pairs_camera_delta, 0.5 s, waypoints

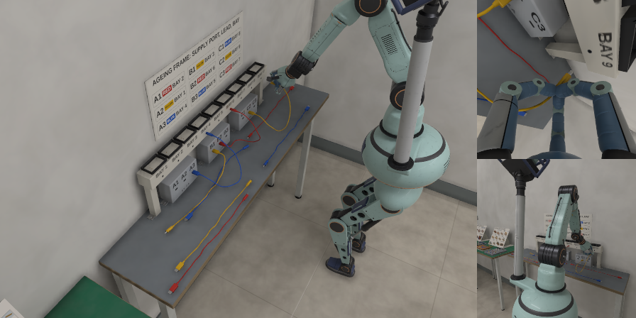R 172 -336 1821, -32 17 93, 21 -95 24, 0, tips 0 -8 133, 6 3 130, -6 7 134. Base. Camera 1178, 0 -72 -69

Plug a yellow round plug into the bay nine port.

position x=-26 y=-14 z=+4 rotation rx=+0.9 ry=-4.3 rz=-4.3 thumb thumb_x=+0 thumb_y=+11 thumb_z=-8 index index_x=-10 index_y=-5 index_z=-8 middle middle_x=+15 middle_y=-13 middle_z=-15 | base forward=+0 left=+0 turn_left=+0.0
